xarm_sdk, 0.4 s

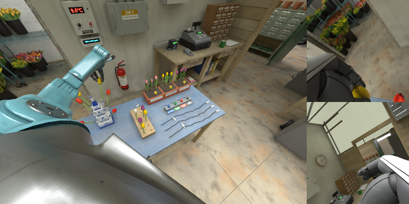R 435 -153 854, 57 79 -22, 81 -51 27, 96, tips 15 -12 123, 21 106 124, 4 106 125. L 358 683 345, -5 -2 -100, 28 -96 0, 19, tips 16 -29 124, 21 -61 125, 4 -65 125. Base. Head 34 49. Camera 83 44 777, 55 37 -75, 56 -83 0
right.set_servo_cartesian([434.8, -153.0, 854.4, 128.5, -69.4, 107.4])
right.set_gripper_position(850)
right.move_thumb(15.0, -12.0, 123.1)
right.move_index(21.2, 105.6, 124.3)
right.move_middle(4.0, 106.3, 125.3)
left.set_servo_cartesian([357.9, 682.5, 344.7, 179.8, 2.8, 16.0])
left.set_gripper_position(169)
left.move_thumb(15.5, -29.0, 124.3)
left.move_index(21.2, -61.3, 125.3)
left.move_middle(4.1, -64.9, 125.1)
base.move(0.0, 0.0, 0.0)
head.move(34.3, 48.6)

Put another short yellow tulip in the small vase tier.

right.set_servo_cartesian([434.6, -153.0, 854.5, 128.5, -69.4, 107.4])
left.set_servo_cartesian([353.3, 681.8, 331.8, 179.8, 2.8, 16.0])
left.set_gripper_position(37)
left.move_thumb(16.1, -32.4, 123.5)
left.move_index(21.0, -58.9, 124.6)
left.move_middle(4.0, -65.0, 124.5)
base.move(0.1, -0.2, 0.0)
